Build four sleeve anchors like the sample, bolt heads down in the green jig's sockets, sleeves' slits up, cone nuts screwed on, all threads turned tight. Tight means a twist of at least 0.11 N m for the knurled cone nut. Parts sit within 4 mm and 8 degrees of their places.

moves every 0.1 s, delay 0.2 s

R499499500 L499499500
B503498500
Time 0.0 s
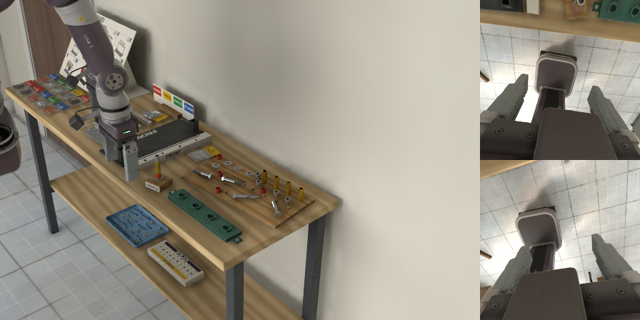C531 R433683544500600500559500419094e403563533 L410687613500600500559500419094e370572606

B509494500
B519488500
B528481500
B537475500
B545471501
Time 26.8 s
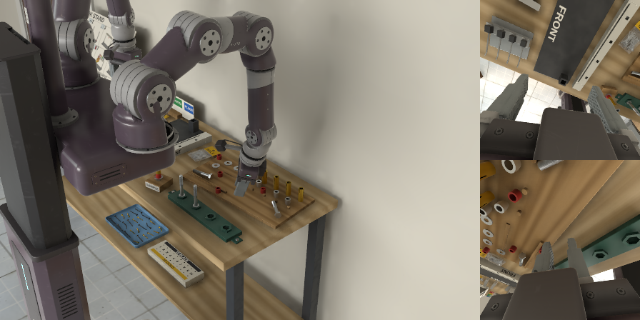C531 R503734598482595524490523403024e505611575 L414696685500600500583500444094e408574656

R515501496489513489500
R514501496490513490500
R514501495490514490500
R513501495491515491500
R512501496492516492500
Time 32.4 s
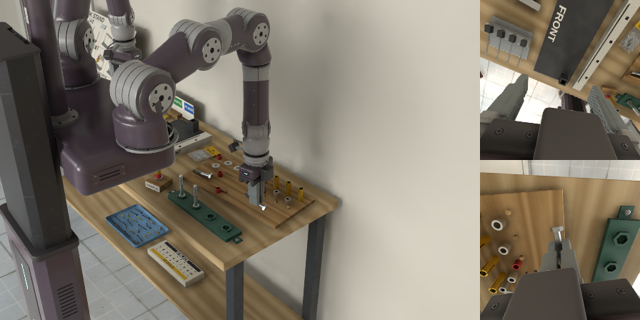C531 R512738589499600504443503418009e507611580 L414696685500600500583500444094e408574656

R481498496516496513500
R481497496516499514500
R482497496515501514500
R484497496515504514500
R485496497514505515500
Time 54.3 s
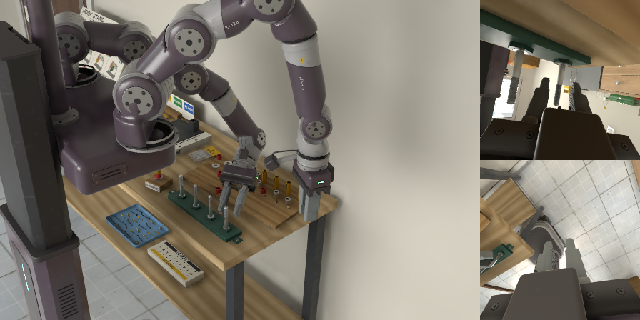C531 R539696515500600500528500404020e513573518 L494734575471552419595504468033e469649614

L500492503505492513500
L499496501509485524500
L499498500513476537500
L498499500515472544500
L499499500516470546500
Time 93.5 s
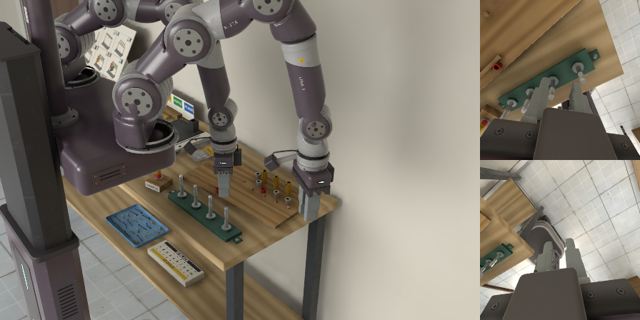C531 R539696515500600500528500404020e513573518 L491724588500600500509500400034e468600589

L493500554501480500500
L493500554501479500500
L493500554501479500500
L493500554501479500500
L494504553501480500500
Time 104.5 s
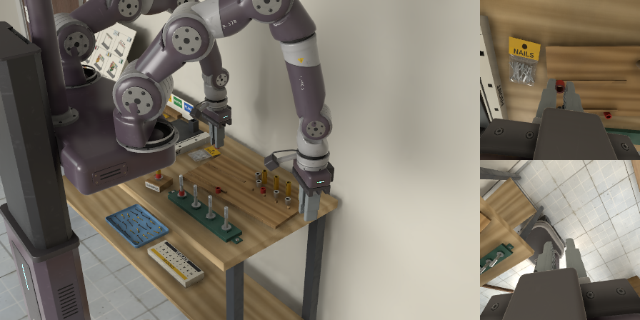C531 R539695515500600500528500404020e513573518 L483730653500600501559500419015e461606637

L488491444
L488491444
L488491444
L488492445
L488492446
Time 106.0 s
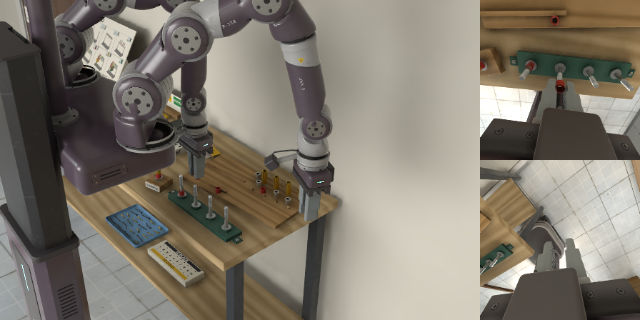C531 R539695515500600500528500404020e513573518 L472722597500600500559500419015e465595597

L497507499
L498506500
L498506500
L499506500
L499507500
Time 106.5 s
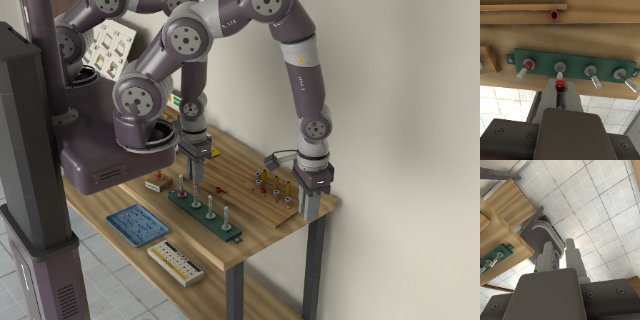C531 R539696515500600500528500404020e513573518 L471726596499600499559500419015e467599597

L499512500
L499517500
L499523500
L499525500
L499522500
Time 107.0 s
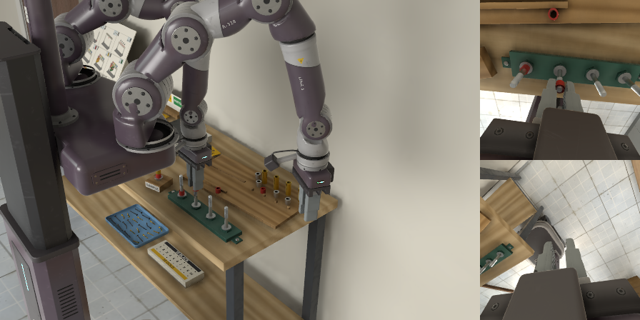C531 R539695515500600500528500404020e513573518 L471734596498600499559500419015e469607597

L499516500
L499511500
L499507500
hold
hold
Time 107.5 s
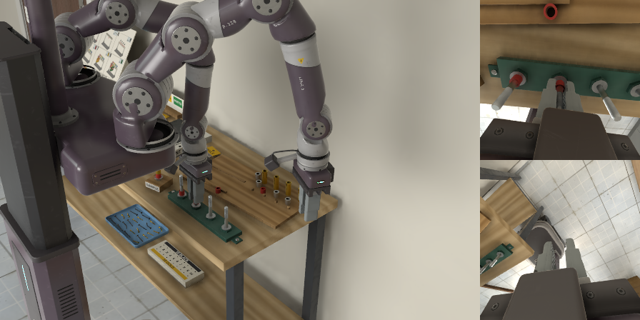C531 R539695515500600500528500404020e513573518 L471743596499600499559500419015e470615596

hold
L499500501500500500512
hold
hold
L499499500
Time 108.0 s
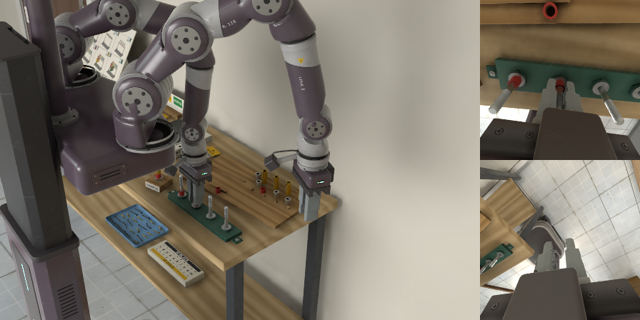C531 R539696515500600500528500404020e513574518 L470743596499600499559500419027e470616597

L499493500
L499484500500500499500
L499470500
L499457501500500499500
L505456509
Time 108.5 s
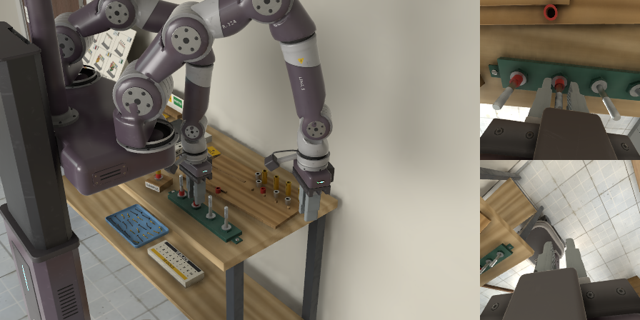C531 R539696515500600500528500404020e513574518 L471739596499600499559500419027e469609597

L516466524
Re501500500 L526485536e494490529
Re502500500 L530505541e498512532
L526524535
L517539525
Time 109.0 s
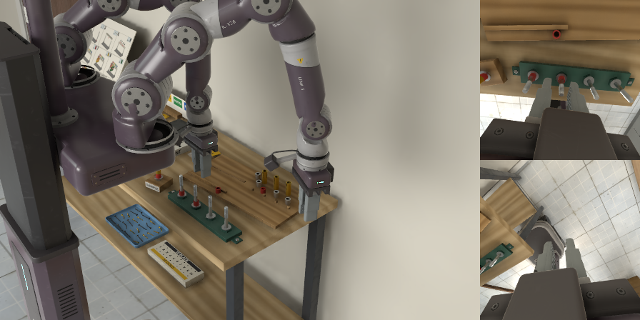C531 R539696515500600500528501404020e513573518 L479724607500600500559500419027e466599607

L508542514
L502533506501500499500
L499521501
hold
L499502500
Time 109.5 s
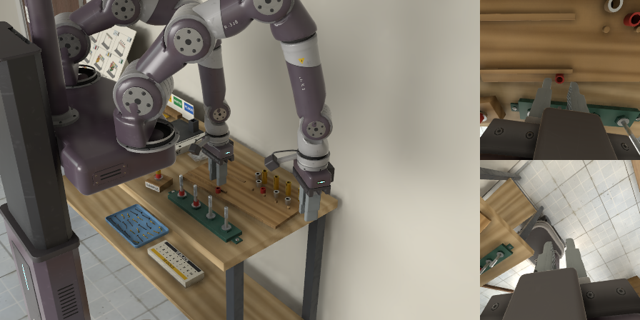C531 R539696515500600500528500404020e513573518 L485741616500600500559500419027e469616613

hold
hold
hold
L499503501
L499507501
L499508501
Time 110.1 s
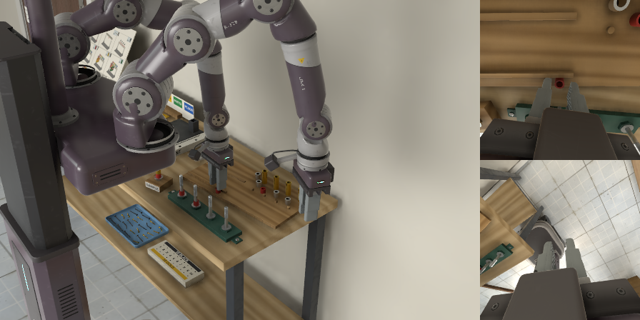C531 R539696515500600500528500404020e513573518 L485744616500600500559500419027e469617613

L499506500
hold
hold
hold
L499499500500500500473
hold
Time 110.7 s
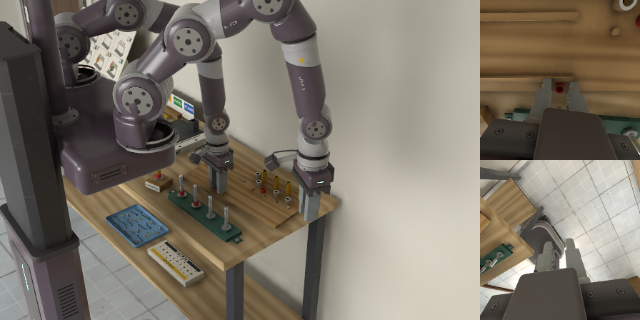C531 R539696515500600500528500404020e513573518 L486746616500600500559500419027e470620613

hold
hold
L499494500
L499484500
L498472495
L497461486
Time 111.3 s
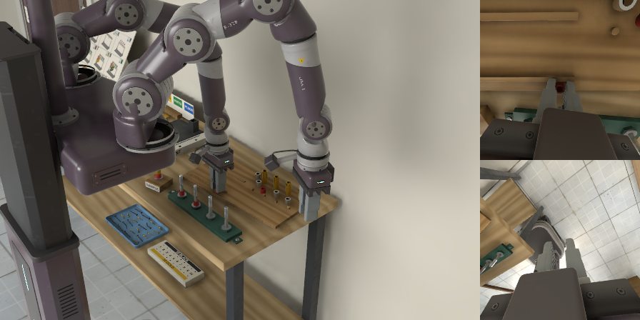C531 R539696515500600500528500404020e513573518 L486744616500600500559500419015e469617613

L496460473
L496466459
L495475451
L495480448
L496486454
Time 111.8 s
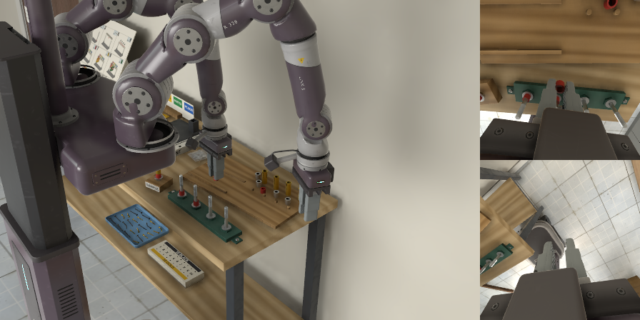C531 R539696515500600500528500404020e513573518 L484726600501600500559500419015e467600600

L496492465
L497497479
L498499491
hold
hold
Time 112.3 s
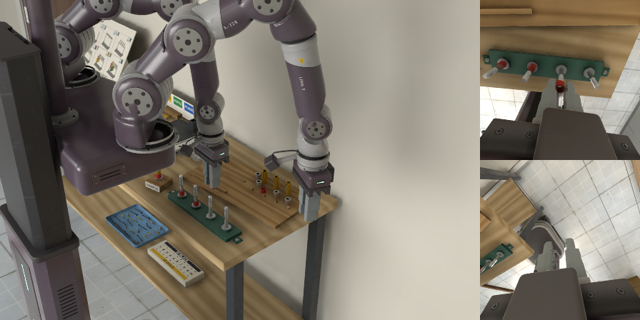C531 R539696515500600500528500404020e513573518 L483722585500600500559500419015e465597588

hold
L497503498
L495506496
L495508496
L496507498
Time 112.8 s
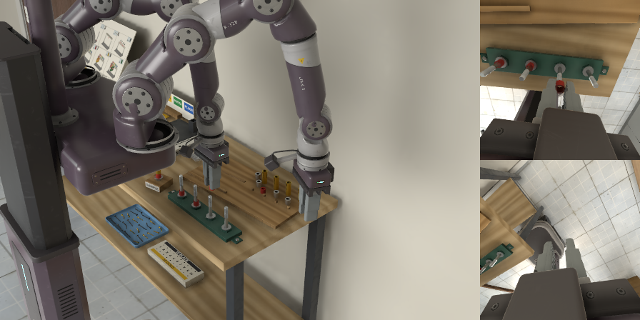C531 R539696515500600500528500404020e513573518 L482723584500600500559500419015e465598587

L498506499
L498505500
L499506500
L499507500
L499512500
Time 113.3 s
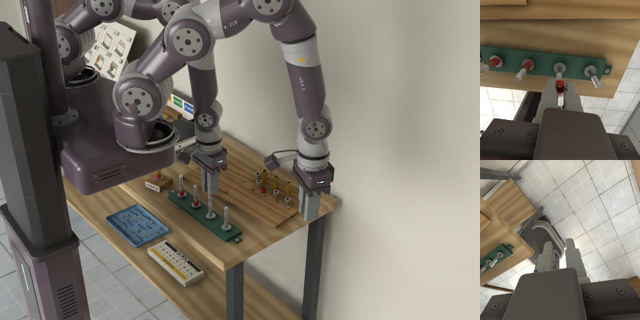C531 R539696515500600500528500404020e513573518 L482727583500600500559500419015e466601586

L499517501
L499523501
L499525500
L499522500
L499516500
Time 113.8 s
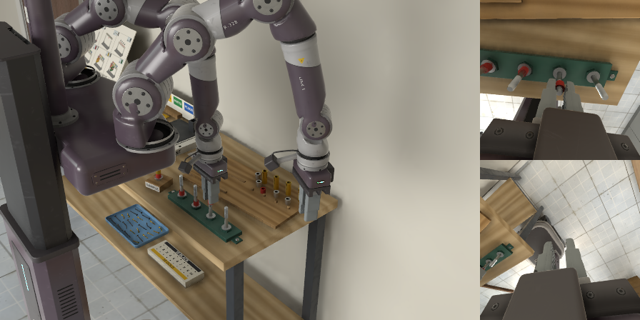C531 R539696515500600500528500404020e513573518 L482736583500600500559500419016e468611586

L499511500
L498507500
L499503500
hold
hold
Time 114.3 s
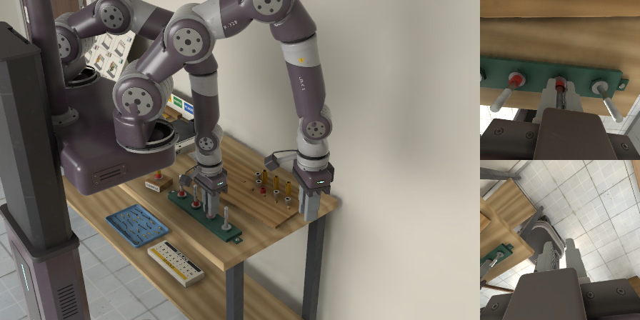C531 R539696515500600500528500404020e513573518 L482743583500600500559500419015e469617586

L499499501500500500512
hold
hold
hold
L498498500
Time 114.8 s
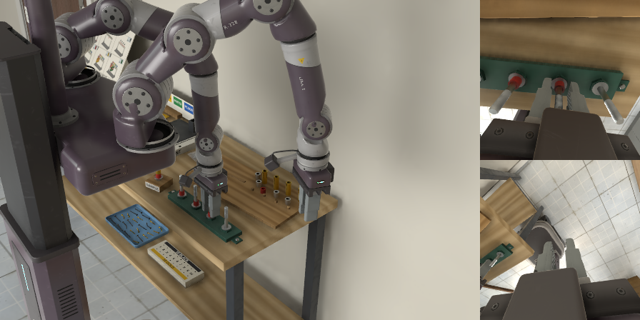C531 R539696515500600500528500404020e513573518 L482743583500600500559500419027e469616586

L499490501
L502483503500499500500
L511483510500494500500
L519487518500489500500
L522493520500485500500
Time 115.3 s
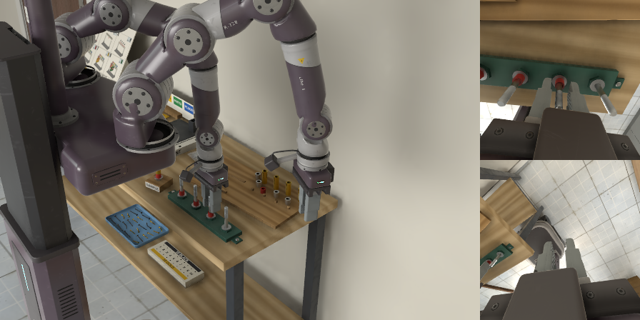C531 R539695515500600500528500404020e513573518 L485737586500600500563500422027e469612588

L521498519500483500500
L519501517501482500500
L519500517501481499500
L518500517500481499500
L518501517500482500500
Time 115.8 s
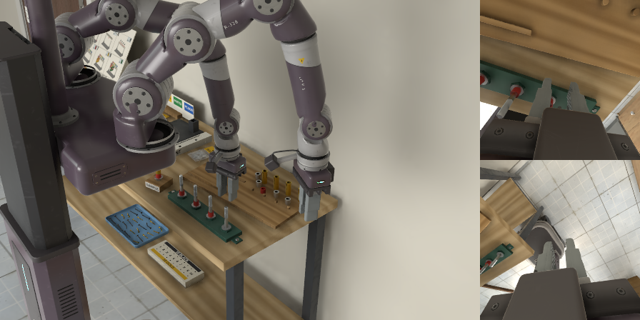C531 R539696515500600500528500404020e513573518 L496737595500600500584500446027e471613596

L518501517500482500500
L518501517500481500500
L518501517500481499500
L518501516501482499500
L518500517501482499500
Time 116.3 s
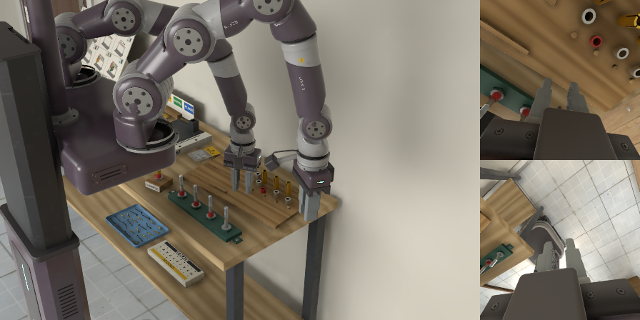C531 R539696515500600500528500404020e513573518 L505738603499600499597500474027e473618602

L518501517500482500500
L520503518500482500500
L520504518500484499500
L516507515500489499500
L510510510
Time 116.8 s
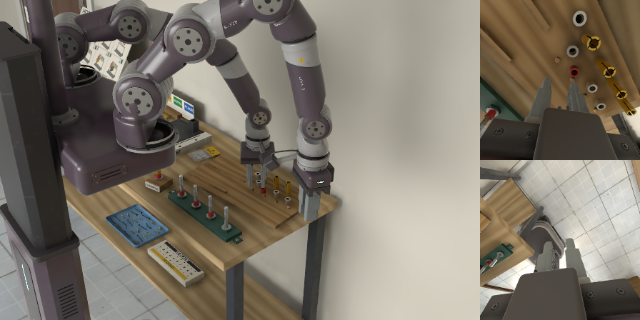C531 R539696515500600500528500404020e513573518 L516740612499600500600501506027e474626608

L504507505
L501502501501500499500
L500499500
hold
hold
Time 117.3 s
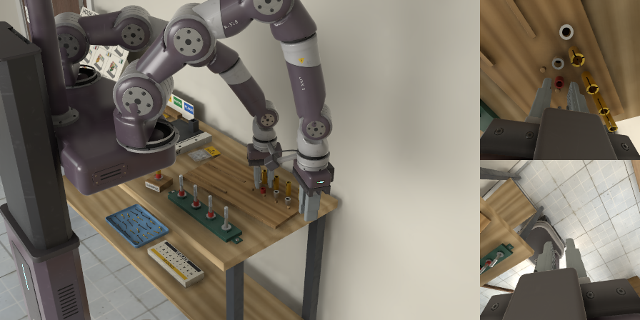C531 R539696515500600500528500404020e513573518 L519743615500600500599500511027e474631609

hold
L499504500500500500496
L498510500
L498511500
L499508500
L499504500
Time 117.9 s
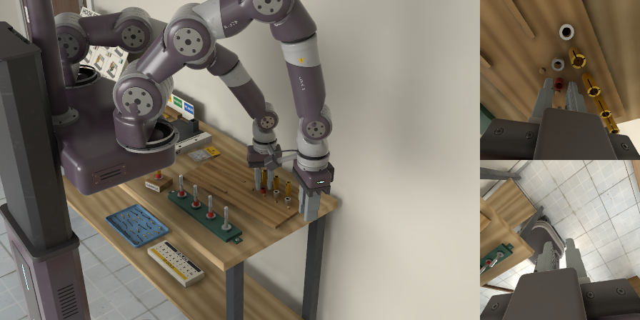C531 R539696515500600500528500404020e513573518 L519745615500600500599500511023e473635609

hold
hold
hold
L498499500500500500477
hold
hold
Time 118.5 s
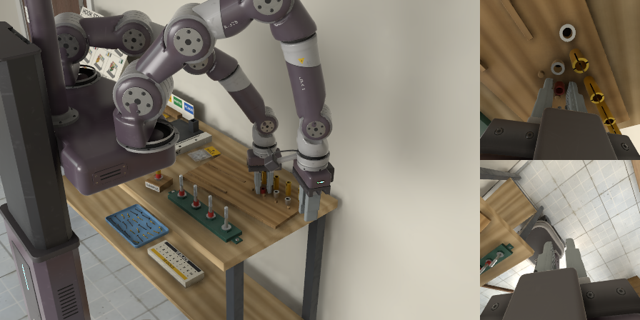C531 R539696515500600500528500404020e513573518 L519747615500600500599500511015e473637609

L499499501
L499494501
L499485500
L497474496
L493464490
L486463480
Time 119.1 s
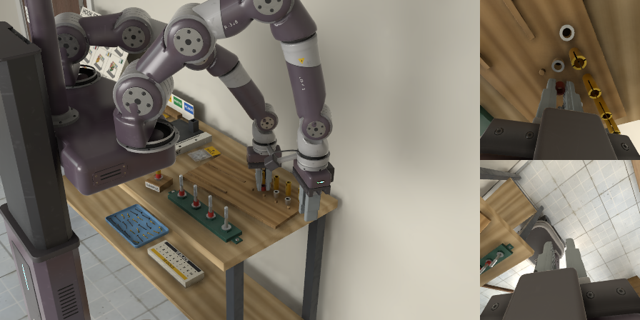C531 R539696515500600500528500404020e513573518 L519742614500600500599500511015e474630609

L478471468
L473480460
L471485456
L471487455
L471488455
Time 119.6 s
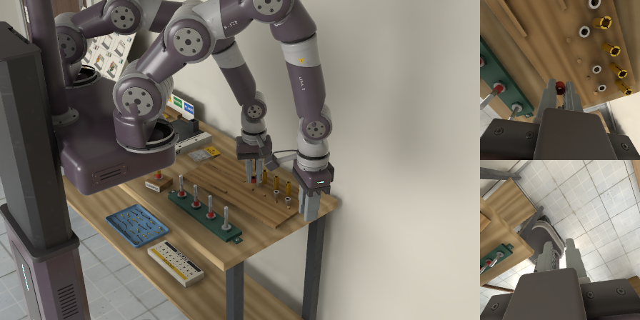C531 R539696515500600500528500404020e513573518 L508728598501600501599499511015e472610598

L471489455
L472490457
L476492463
L482496473
L489499484
